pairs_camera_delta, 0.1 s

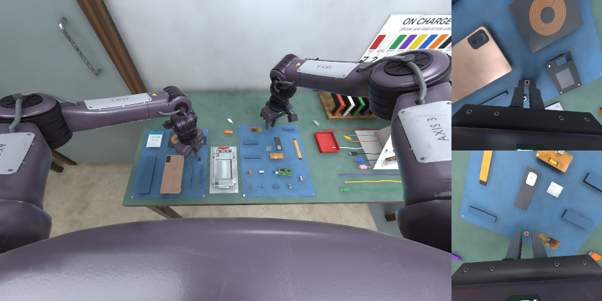R 195 -109 777, 0 49 87, -86 44 -25, 18. L -132 14 737, 0 49 87, 55 -73 41, 9. Base. Head 0 60. Camera 661, 0 -49 -87

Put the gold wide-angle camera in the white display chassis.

L: position x=+0 y=-1 z=-2 grip=-9 | base forward=+0 left=+0 turn_left=+0.0
